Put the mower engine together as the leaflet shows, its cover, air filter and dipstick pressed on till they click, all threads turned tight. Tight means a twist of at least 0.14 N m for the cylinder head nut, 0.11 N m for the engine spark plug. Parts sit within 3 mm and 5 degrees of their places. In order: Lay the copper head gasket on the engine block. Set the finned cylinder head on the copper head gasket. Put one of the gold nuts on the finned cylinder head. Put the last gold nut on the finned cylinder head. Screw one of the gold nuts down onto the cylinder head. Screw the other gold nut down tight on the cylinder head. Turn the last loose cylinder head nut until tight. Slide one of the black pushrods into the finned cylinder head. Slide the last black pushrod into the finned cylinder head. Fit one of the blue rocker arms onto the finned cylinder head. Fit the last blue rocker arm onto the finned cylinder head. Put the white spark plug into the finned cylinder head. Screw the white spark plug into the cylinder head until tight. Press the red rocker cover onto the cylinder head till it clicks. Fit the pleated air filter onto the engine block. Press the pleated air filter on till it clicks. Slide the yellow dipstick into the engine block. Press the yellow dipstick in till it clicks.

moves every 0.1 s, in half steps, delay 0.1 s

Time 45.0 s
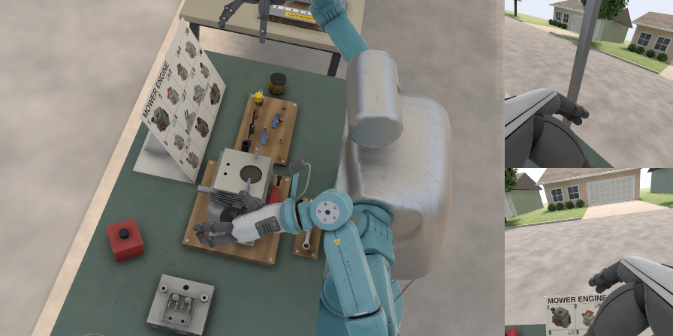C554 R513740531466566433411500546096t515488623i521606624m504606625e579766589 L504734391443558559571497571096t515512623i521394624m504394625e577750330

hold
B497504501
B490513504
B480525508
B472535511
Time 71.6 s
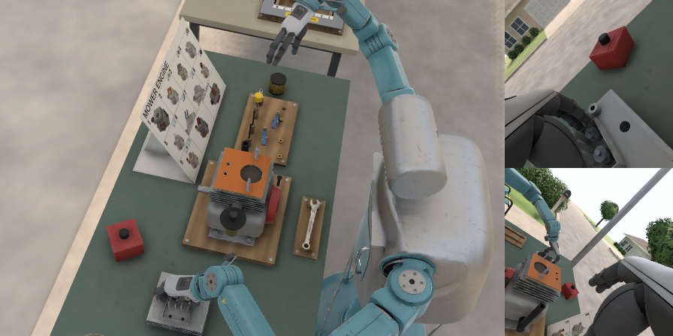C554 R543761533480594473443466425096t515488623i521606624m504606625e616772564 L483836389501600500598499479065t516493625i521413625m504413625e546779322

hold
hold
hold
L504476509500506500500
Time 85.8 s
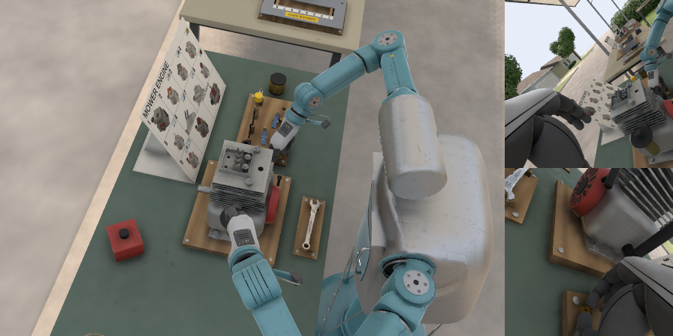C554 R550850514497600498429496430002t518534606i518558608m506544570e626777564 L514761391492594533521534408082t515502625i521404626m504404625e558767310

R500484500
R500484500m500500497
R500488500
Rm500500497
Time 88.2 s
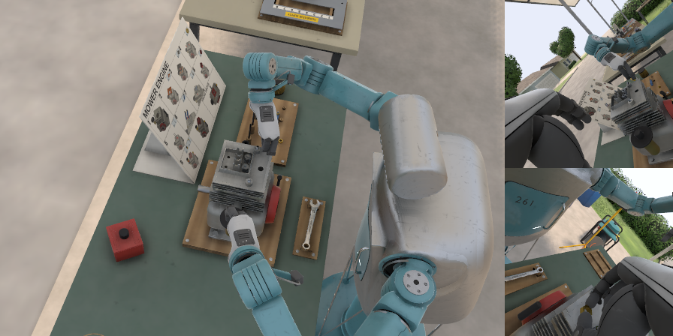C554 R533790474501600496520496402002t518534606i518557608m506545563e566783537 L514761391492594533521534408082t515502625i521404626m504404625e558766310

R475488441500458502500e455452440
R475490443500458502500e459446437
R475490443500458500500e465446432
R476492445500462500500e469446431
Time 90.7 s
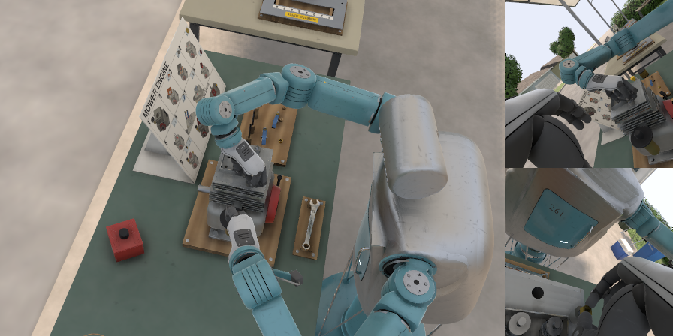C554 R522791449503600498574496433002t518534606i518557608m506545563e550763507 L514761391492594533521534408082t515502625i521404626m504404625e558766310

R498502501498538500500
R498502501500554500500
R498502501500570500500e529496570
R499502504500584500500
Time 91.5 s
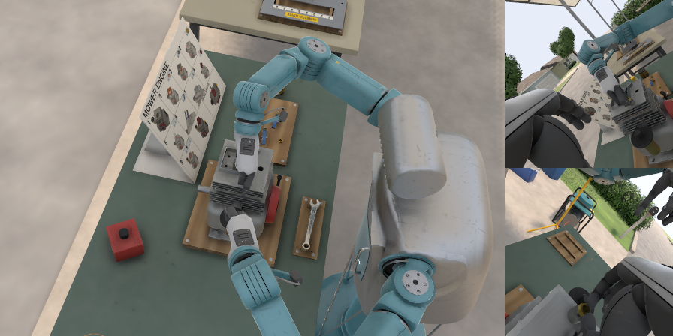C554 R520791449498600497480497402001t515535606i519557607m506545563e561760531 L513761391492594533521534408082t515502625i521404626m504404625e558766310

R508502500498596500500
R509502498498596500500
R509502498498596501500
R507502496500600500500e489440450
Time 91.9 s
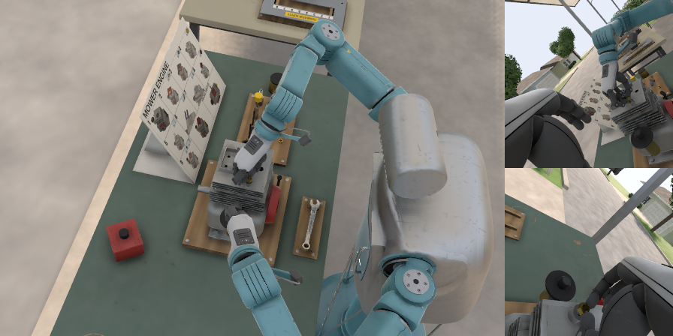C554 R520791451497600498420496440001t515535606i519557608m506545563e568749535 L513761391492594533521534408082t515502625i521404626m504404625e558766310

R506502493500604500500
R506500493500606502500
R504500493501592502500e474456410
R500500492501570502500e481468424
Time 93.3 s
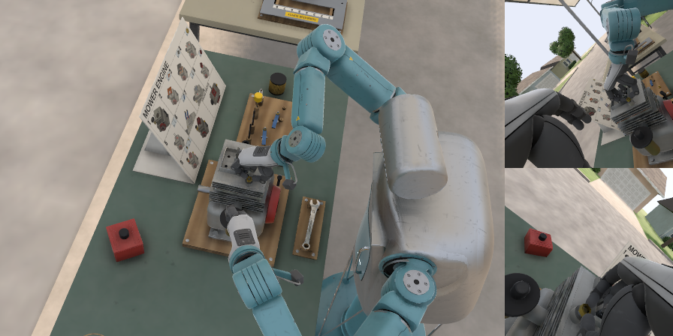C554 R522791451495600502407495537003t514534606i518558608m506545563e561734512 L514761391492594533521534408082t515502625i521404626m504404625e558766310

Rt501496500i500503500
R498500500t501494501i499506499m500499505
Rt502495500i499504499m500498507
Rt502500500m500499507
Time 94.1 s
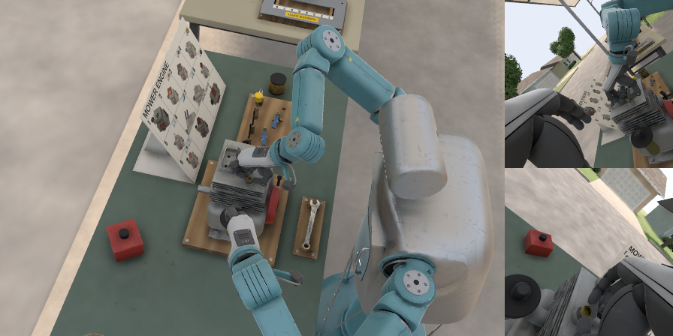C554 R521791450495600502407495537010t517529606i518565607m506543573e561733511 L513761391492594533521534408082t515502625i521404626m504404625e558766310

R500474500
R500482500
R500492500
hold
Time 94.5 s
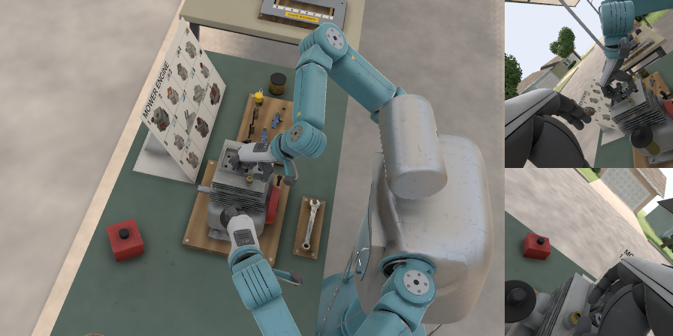C554 R521786450495600502407495537010t517529606i518565607m506544574e563732511 L514761391492594533521534408082t515502625i521404626m504404625e558766310

hold
R500498502t500499500i500501500
R494492517499494504500
R485488536498488508500
R473488561499480512500
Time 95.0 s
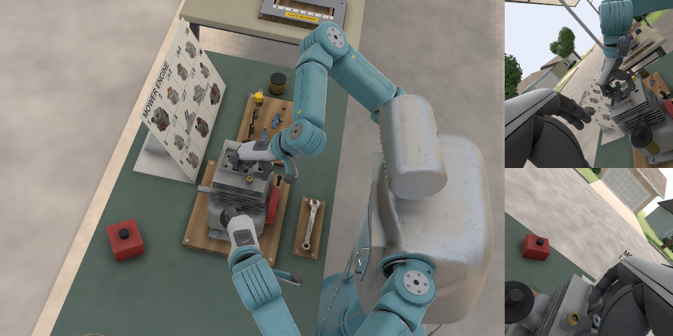C554 R521785452494600502407494536011t517529606i518565607m506544574e563732513 L513761391492594533521534409082t515502625i521404626m504404625e558766310

R464494582498474516500e542526598
R462504598500468518500e557542614
R466518607502464519500e567562617
R472538609506464518500e572574605
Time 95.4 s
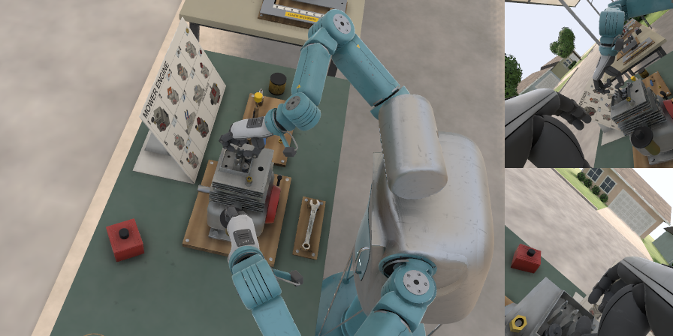C554 R513784468483599499403484518011t517528606i518566607m506544574e572738533 L514761391492594533521534409082t515502625i521404626m504404625e558766310

R479554604508464516500e578572588
R493566597512464511500
R507570594513464507500
R524572590514464503500
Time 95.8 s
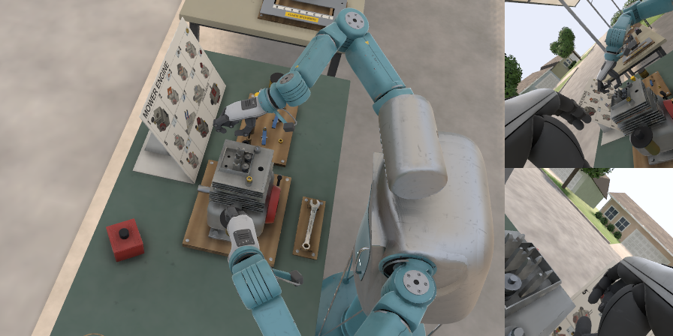C554 R509794491473596499404473490011t517528606i518566607m506544574e589753554 L513761391492594533521534409082t515502625i521404626m504404625e558766310

R537574585515462499500
R552572576514462495500
R562570568512464491500
R572568562511466486500
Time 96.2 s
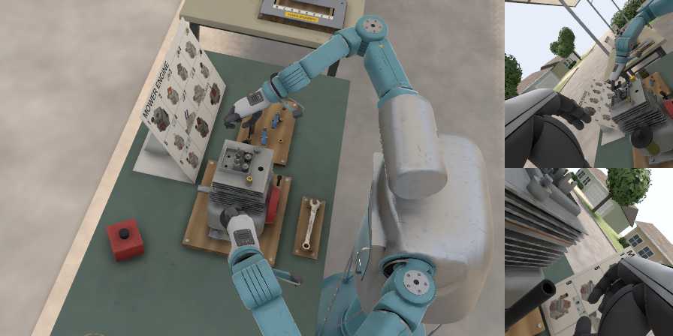C554 R516810509473596501411475461011t517528606i518566607m506544574e609765563 L514761391492594533521534409082t515502625i521404626m504404625e558766310

R579566556508466483500
R581566548507468481500
R580568544504470482500
R571568537500472484500
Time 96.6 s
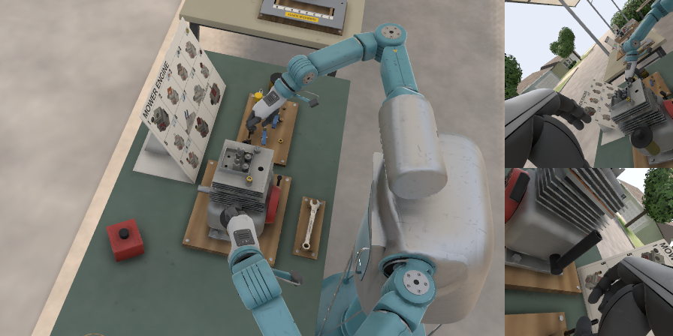C554 R534825521483599501421487439011t517528606i518566607m506544574e625772564 L514761391492594533521534409082t515502625i521404626m504404625e558766310

R563566529497476485500
R550558522499482487500
R539548517498488489500
R524540510499492494500
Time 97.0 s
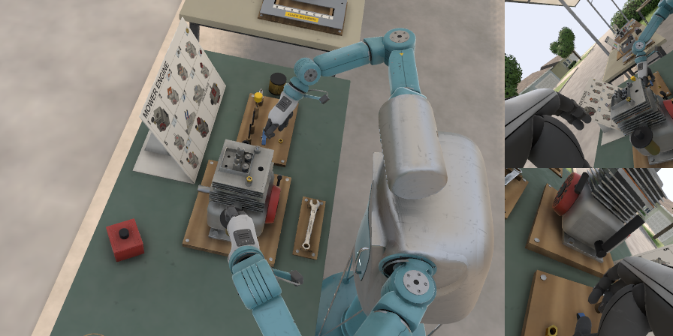C554 R548839528494600498432494427011t517528606i518566607m506544574e632775563 L514761391492594533521534408082t515502625i521404626m504404625e558766310

R511532505
R501518502
R500506500
hold
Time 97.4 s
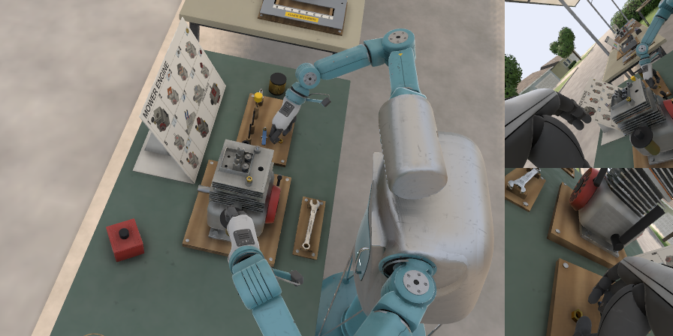C554 R551846530497600497435496424011t517528606i518566607m506544574e632775563 L513761391492594533521534408082t515502625i521404626m504404625e558766310

hold
R500512500
R500524498498500500500
R500524498
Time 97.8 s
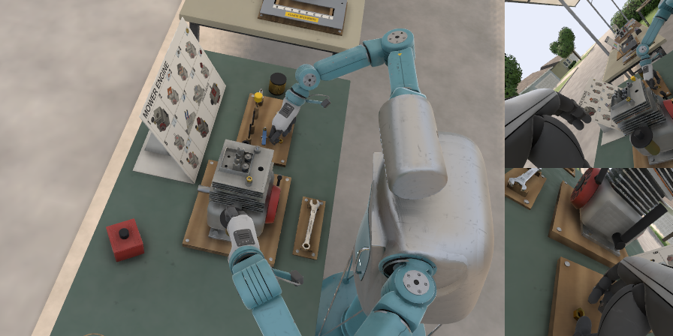C554 R551848529497600497435496424011t517528606i518566607m506544574e632775563 L514761391492594533521534408082t515502625i521404626m504404625e558766310

R502518499
R502510500500500498500
hold
hold
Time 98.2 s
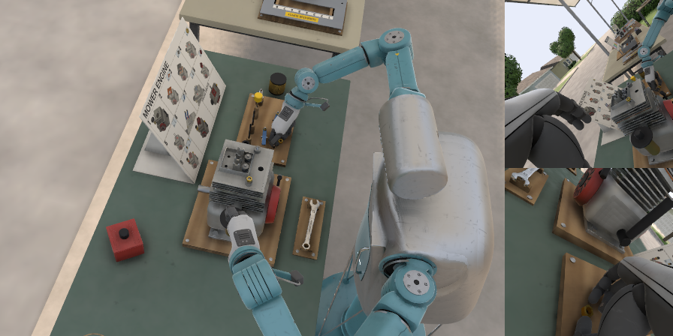C554 R552851529498600497435496424011t517529606i518566607m506544574e630775564 L514760391492594533521534408082t515502625i521404626m504404625e558766310

Rt500502501i500498501
Rt500504501i500496501
Ri500495500
Ri501495500
Rt501502500i501495500
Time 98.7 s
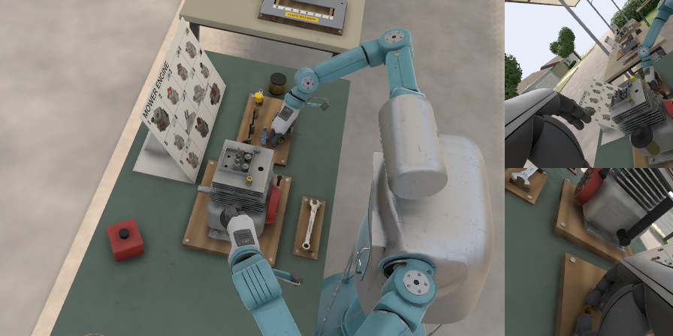C554 R551850529498600497435496424006t517532606i518562608m506544574e630775564 L514761391492594533521534408082t515502625i521404626m504404625e558766310

Ri501495500
Rt500502500i500495500
Rt500499499i500499499
Rt500502498i500498498m500500497
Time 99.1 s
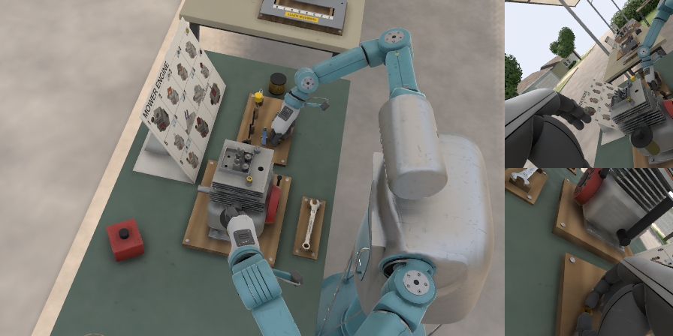C554 R551850529498600497435496424003t517533606i518557608m506544574e630775564 L514761391492594533521534408082t515502625i521404626m504404625e558766310

Rt501503498
Rt501504499i501497499m500500497
R500496498m500500497
R500490498t500502499m500500497
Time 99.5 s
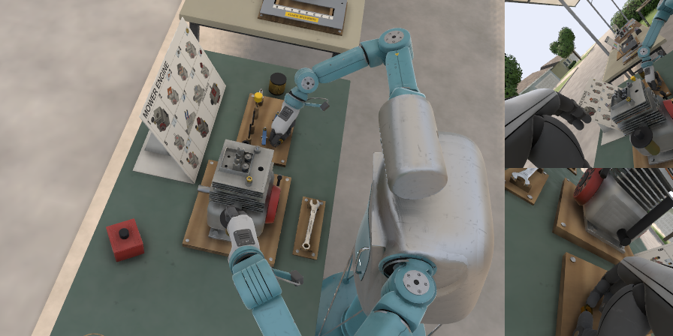C554 R552851529498600497435496424002t518534606i519558607m507544571e630775564 L514761391492594533521534408082t515502625i521404626m504404625e558766310

R500484500t500503499i501495498m500500497
R500482502
R500484500i500495498m500500497
R500486500
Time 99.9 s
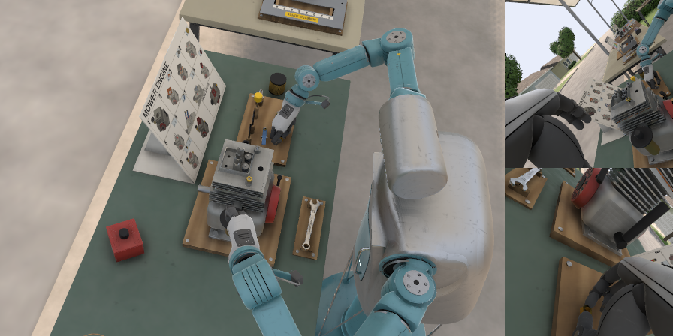C554 R552847529498600497435496424002t518534606i519558608m507544567e631775564 L514761391492594533521534408082t515502625i521404626m504404625e558766310

R500492500
Rm500500497
hold
hold
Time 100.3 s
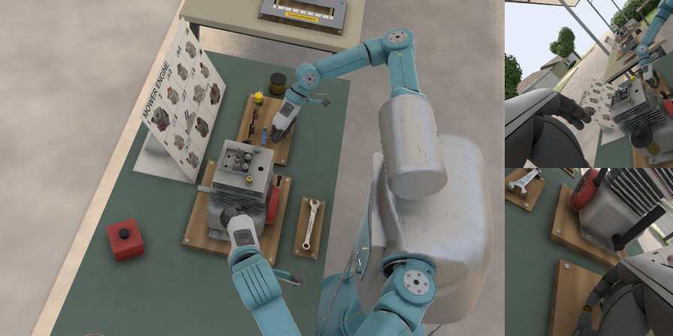C554 R552846529498600497435496424002t518534606i518558608m507544564e632775563 L514761391492594533521534408082t515502625i521404626m504404625e558766310

R495482486500488500500
R488464473500478500500
R481450460500468500500
R478442454500462500500
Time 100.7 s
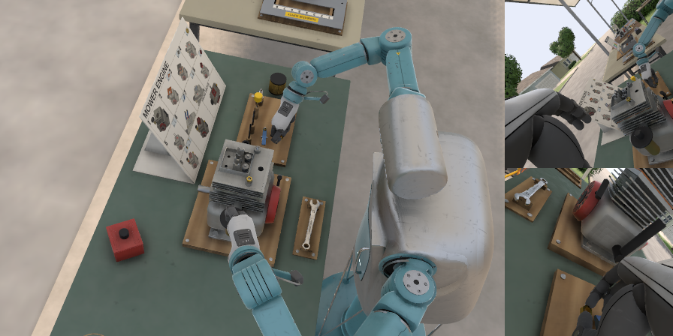C554 R550841525498600497443496418002t518534606i518558608m507544563e630774564 L514761391492594533521534408082t515502625i521404626m504404625e558766310

R477436449500458500500
R476432447500456500500
R474432446500456500500e425464495
R474432446500456500500
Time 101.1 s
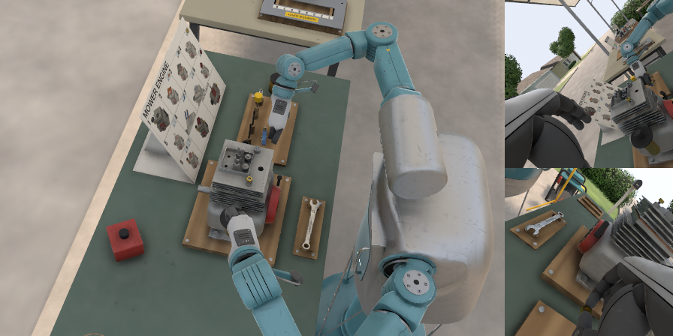C554 R545827514499600497472496404002t518534606i518558608m507544563e617771564 L514761391492594533521534408082t515502625i521404626m504404625e558766310

R476430447500456500500
R476432445498456500500
R476434445498456500500
R476434447500456500500
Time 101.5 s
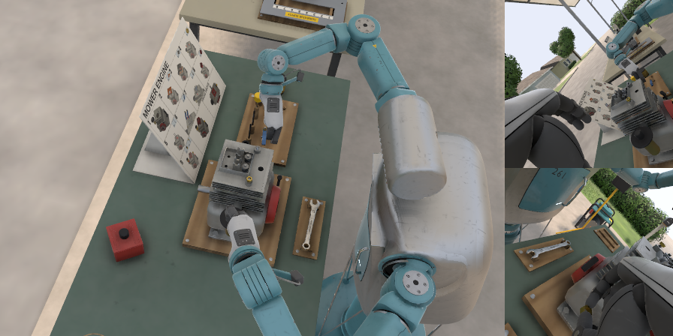C554 R540812502500600496506496400002t518534606i518558608m507544563e600762560 L514760391492594533521534408082t515502625i521404626m504404625e558767310

R476436447500456500500
R476440445500456500500
R476444445500456500500e424462441
R474448446500456500500
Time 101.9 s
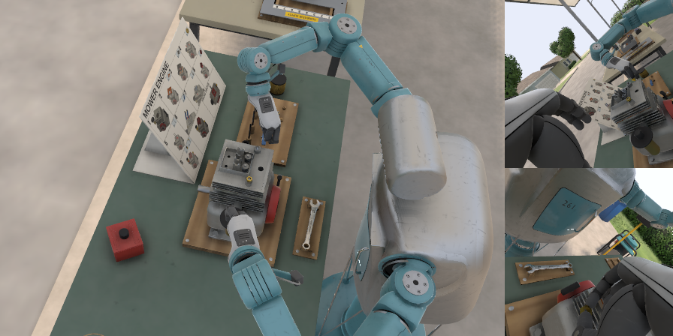C554 R534798491501600496539496408002t518534606i518558608m507544563e583755551 L514761391492594533521534408082t515502625i521404626m504404625e558767310

R475454449500458500500
R479460452500460500500
R481466457500466500500
R484476463500472500500
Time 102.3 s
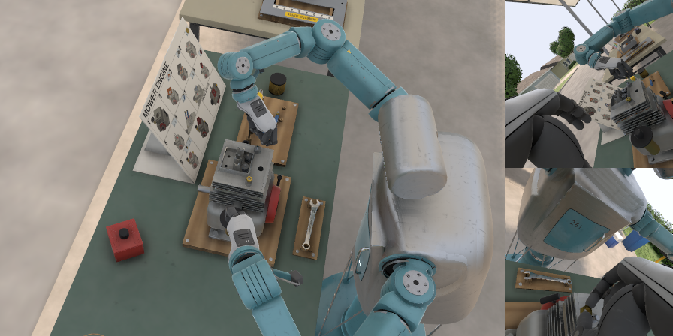C554 R529788480502600497565496424002t518534606i518558608m507544563e569750537 L513761391492594533521534408082t515502625i521404626m504404625e558767310

R489498477500480500500
R493514488500488500500
R497514495
hold
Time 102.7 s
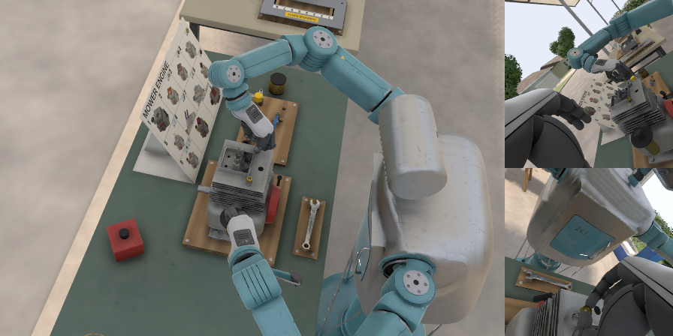C554 R527788475503600497575496434002t518534606i518558608m507544563e562749528 L513761391492594533521534408082t515502625i521404626m504404625e558766310

hold
hold
R500506502e504492501
R501510502t499503498i501495497m500501500e503496503
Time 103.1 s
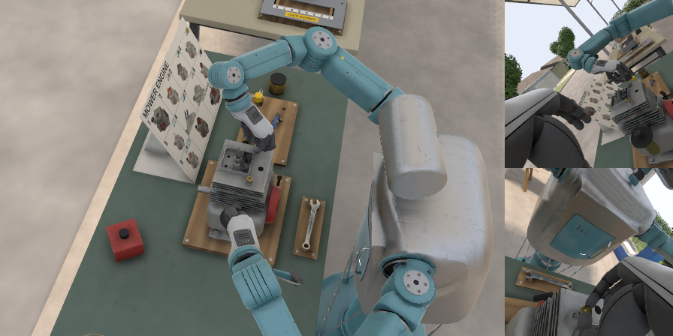C554 R527788475503600497574496433002t518534606i518558608m507544563e562750528 L514761391492594533521534408082t515502625i521404626m504404625e558766310

R501510502
R500510502502502500500
R500506500
R500506500500500500500
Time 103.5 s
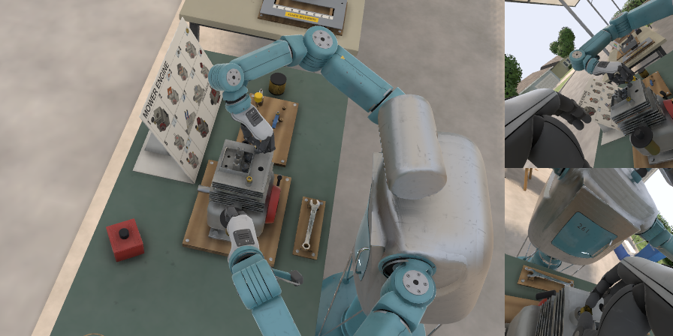C554 R527790475503600498574497433002t517534606i518558608m507545563e563750529 L513761391492594533521534408082t515502625i521404626m504404625e558767310

R500504500
hold
hold
R500502500500508500500
R500502500500518500500
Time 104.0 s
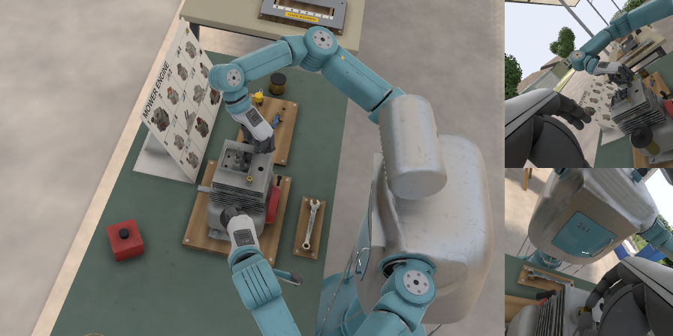C554 R527791475503600498574496433002t517534606i518558608m507545563e563750529 L514761391492594533521534408082t515502625i521404626m504404625e558767310

R500502500500532500500
R500502502500548500500
R498504501500562500500e542492547
R498504501500572500500
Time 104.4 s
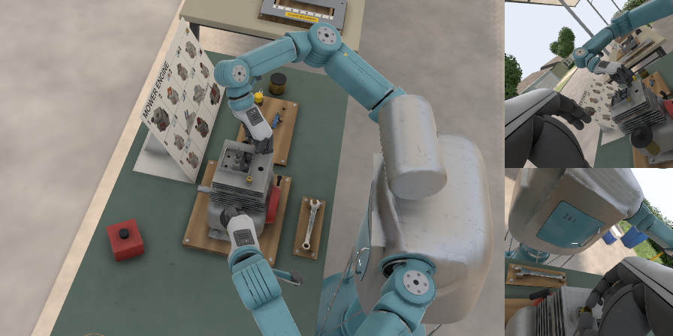C554 R527791475502600497556497417002t517534606i518558608m507545563e567750534 L514761391492594533521534408082t515502625i521404626m504404625e558767310

R498502501500582500500e562484552
R497502503498588500500
R499502504500590502500
R499502504500590502500e567468530
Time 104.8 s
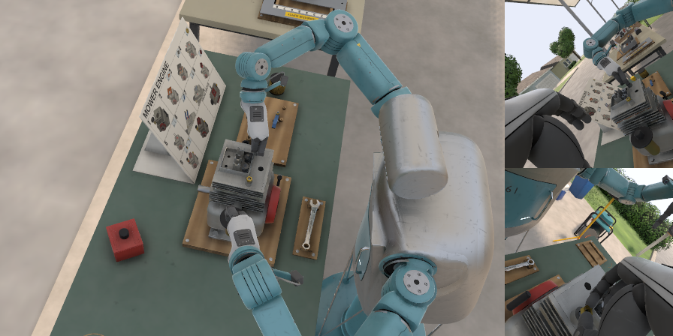C554 R527791476500600497501497400002t517534606i518558608m507545563e579747545 L514761391492594533521534408082t515502625i521404626m504404625e558766310

R499502504498590500500
R499502504498586500500
R499502504500570500500
R499502504500552500500e518474494
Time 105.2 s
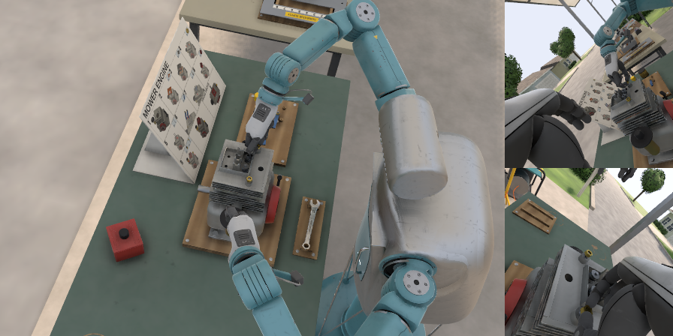C554 R527791476498600497439496421002t517534606i518558608m507545563e591738549 L514761391492594533521534409082t515502625i521404626m504404625e558766310

R500502502500530500500
R500502502498512500500
hold
R500502502500500500500
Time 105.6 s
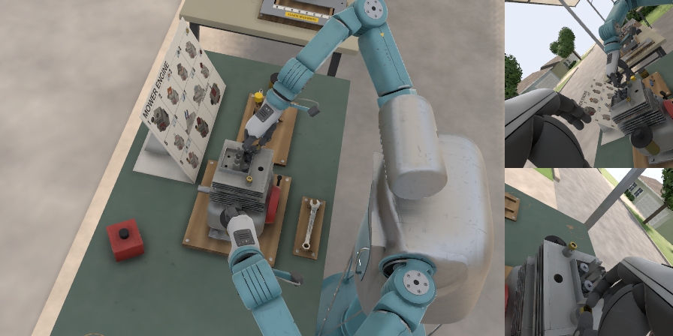C554 R527791476497600497421496439002t517534606i518558608m507545563e594734547 L514761391492594533521534408082t515502625i521404626m504404625e558766310

hold
Rt500502500i501495498
Rt500501500i500498499
Rt500499500i500501500
hold
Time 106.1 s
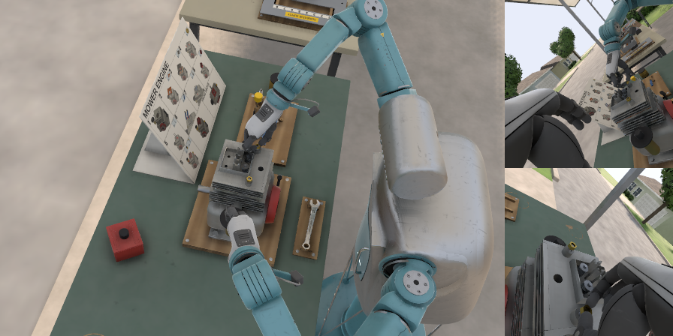C554 R527791476497600498421496439003t517534606i518559608m507545563e594734548 L514761391492594533521534408082t515502625i521404626m504404625e558766310

Rt500498500i500502500
Rt500497501i500503500
Rt500496500i499504500
Rt500498500i499505500
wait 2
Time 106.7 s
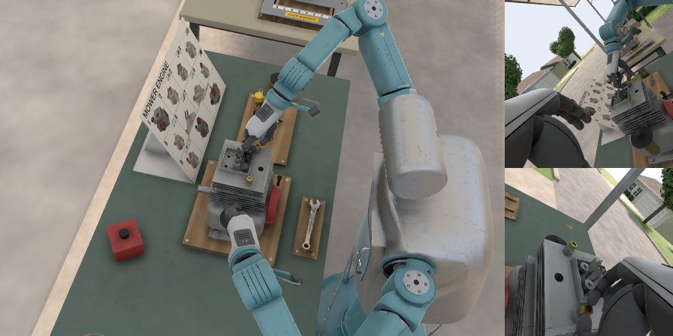C554 R527791477497600497421496439008t517530606i518561607m507545563e594735548 L514760391492594533521534408082t515502625i521404626m504404625e558766310

R496496499i499503501
R498482500i499503501e498504501
R498464500e499510506
R500456500m500499502e497510503
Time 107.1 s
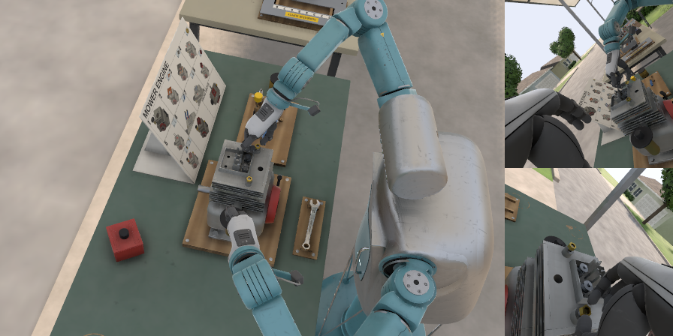C554 R527789476496600498421496438010t517530606i517565608m507545563e594735548 L514760391492594533521534408082t515502625i521404626m504404625e558766310

R500456500i500499500m500499505e497508503
R500472500m500498507e498504501
R500490500m500499507
Rt500499500m500500506
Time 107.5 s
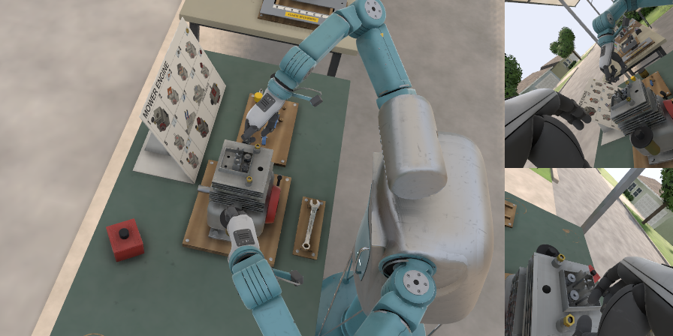C554 R527781476496600497421496439009t517530606i517565608m507544568e593737549 L514760391492594533521534408082t515502625i521404626m504404625e558766310

hold
hold
Rt501498504i500503505m499500504
Rt501488513i498515514m499503520
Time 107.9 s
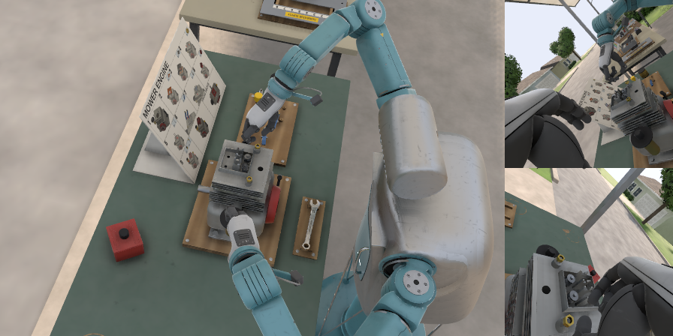C554 R527781476497600497421496439010t517529606i517565608m507543574e593737549 L514761391492594533521534408082t515502625i521404626m504404625e558766310

Rt502473518i500529516m498523542
Rt500466513i503533509m498547544
Rt497472504i505521502m499558529
Ri504512499m500536510
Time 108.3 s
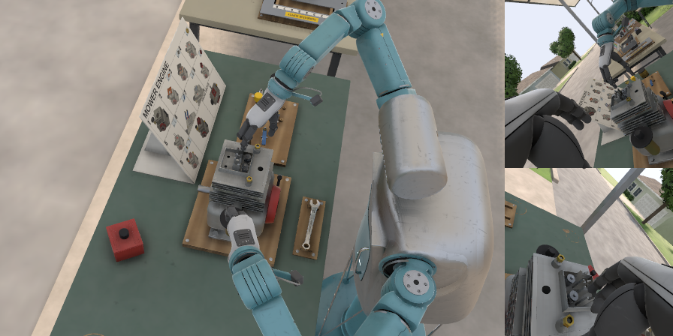C554 R527781476497600497421496439073t519498625i518598625m504575621e593737549 L514761391492594533521534408082t515502625i521404626m504404625e558766310

Rt497493498m500521501
Rt499497499
hold
hold
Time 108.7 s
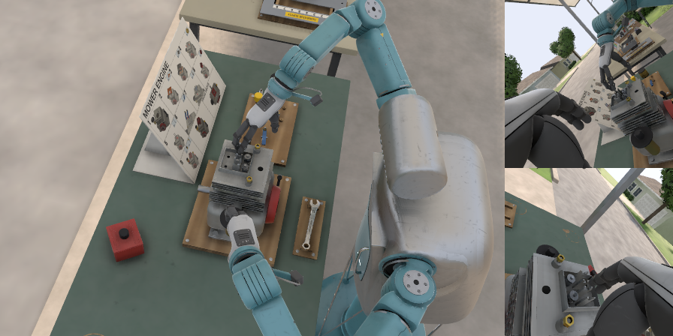C554 R527781476497600497421496439096t515488623i521606624m504606626e593737549 L514761391492594533521534408082t515502625i521404626m504404625e558766310

R500496500500490500500t500511502i500495502m500494500
R500494500500478500500t500516502i500489502m500488500
R500496500500466500500t500515501i500489501m500488500
R500498500500456498500t500511500i500489500m500488500
